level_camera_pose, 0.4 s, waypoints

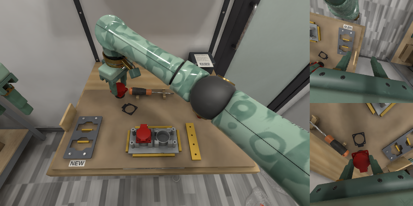R -133 368 386, -13 99 9, -48 2 -88, 44. L -348 276 212, 0 100 0, -100 0 -1, 59. Base. Head 0 50. Camera 500, 0 77 64, 100 0 0
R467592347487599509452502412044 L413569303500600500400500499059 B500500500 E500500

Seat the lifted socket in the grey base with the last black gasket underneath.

R474605342477597513450500413034
